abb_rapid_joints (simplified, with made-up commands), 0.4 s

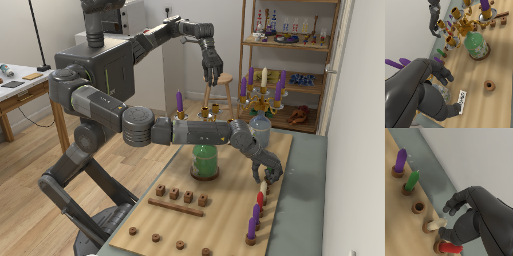R joints 81 16 -83 42 83 -48 -6, 701 -117 877, 0 0 -100, 86 50 0, 30, tips 15 24 125, 24 68 126, 7 70 125, -10 40 66, -22 39 60. L joints 136 78 -120 124 108 -59 -7, 378 258 1056, 0 0 -100, -64 77 0, 45, tips 15 -16 124, 24 -76 125, 6 -77 125, -10 -40 66, -22 -39 59. Torso joints 289. Base. Camera 805 -1046 1571, -32 82 -48, 93 36 -2
T_ROB_R: MoveAbsJ [81.0,16.1,-82.8,41.8,83.3,-47.6,-6.3], v10, fine, tool0;
T_ROB_R: g_MoveTo 29.6;
T_ROB_R: Set_thumb [14.9,24.5,124.7];
T_ROB_R: Set_index [23.6,68.4,125.9];
T_ROB_R: Set_middle [6.6,69.6,125.2];
T_ROB_R: Set_ring [-9.8,40.1,65.8];
T_ROB_R: Set_little [-21.6,39.1,59.8];
T_ROB_L: MoveAbsJ [135.7,78.1,-120.3,123.6,107.9,-58.9,-7.4], v10, fine, tool0;
T_ROB_L: g_MoveTo 45.0;
T_ROB_L: Set_thumb [15.1,-16.4,124.2];
T_ROB_L: Set_index [24.2,-76.1,124.9];
T_ROB_L: Set_middle [5.9,-76.7,125.1];
T_ROB_L: Set_ring [-10.0,-40.4,66.0];
T_ROB_L: Set_little [-21.7,-38.7,59.2];
Set_torso [288.6];
Set_base [0.0,0.0,0.0];

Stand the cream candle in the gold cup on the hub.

T_ROB_R: MoveAbsJ [78.3,14.8,-82.0,39.0,83.1,-45.1,-8.0], v80, fine, tool0;
T_ROB_R: g_MoveTo 13.8;
T_ROB_R: Set_thumb [15.0,32.3,124.7];
T_ROB_R: Set_index [23.8,57.9,125.9];
T_ROB_R: Set_middle [6.6,62.1,125.2];
T_ROB_R: Set_ring [-9.9,40.3,65.5];
T_ROB_R: Set_little [-21.4,39.1,59.9];
T_ROB_L: Set_thumb [15.3,-16.4,124.3];
T_ROB_L: Set_index [24.2,-75.9,124.8];
T_ROB_L: Set_middle [5.8,-76.9,125.1];
T_ROB_L: Set_ring [-10.0,-40.2,65.4];
T_ROB_L: Set_little [-21.0,-38.6,58.8];
